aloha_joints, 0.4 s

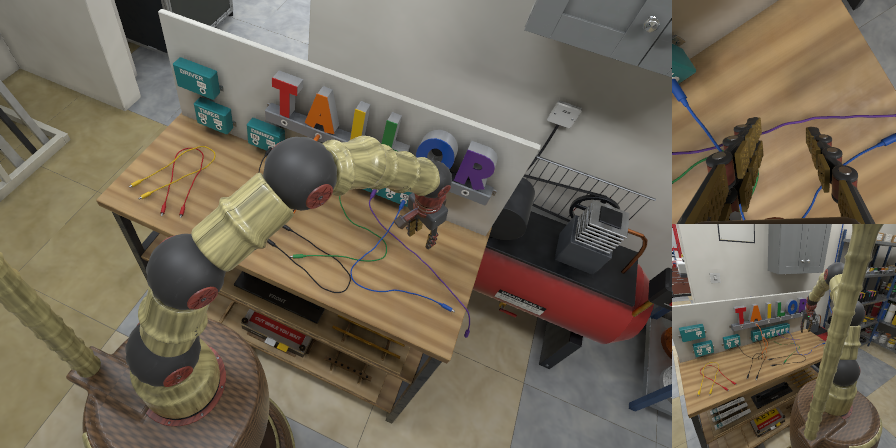R joints 30 21 30 77 1 39 -1, 631 -348 121, 18 -10 -98, -50 -87 0, 46. Torso joints 216. Base. Camera -144 -344 1164, 55 17 -82, 41 -91 9
[0.529, 0.371, 0.530, 1.342, 0.010, 0.684, -0.016, 0.35, 0.216, 0.000, 0.000, 0.000]

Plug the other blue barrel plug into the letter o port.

[0.641, 0.353, 0.534, 1.364, -0.095, 0.725, 0.449, 0.35, 0.215, 0.000, 0.000, 0.000]
